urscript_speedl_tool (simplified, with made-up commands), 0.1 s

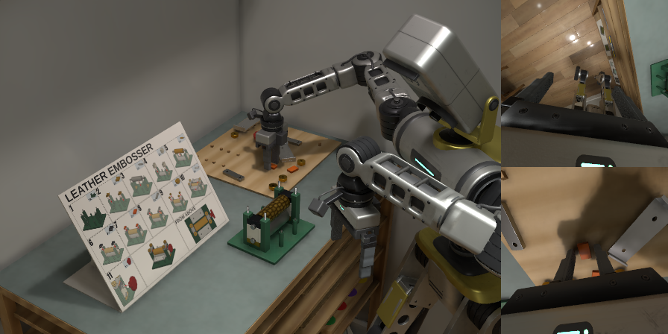R 58 1020 1734, 0 100 0, 55 0 84, 36. L 185 781 992, 0 100 0, -32 0 95, 110. Base. Camera 1045, 0 51 86, 100 1 0

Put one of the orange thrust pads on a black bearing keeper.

right: speedl(in_tool([0.000, 0.000, 0.000, 0.00, 0.00, 0.00]), a=5)
right: rq_move(255)
left: speedl(in_tool([0.000, 0.000, 0.000, 0.00, 0.00, 0.00]), a=5)
left: rq_move(0)
set_base([0.000, 0.000, 0.00])
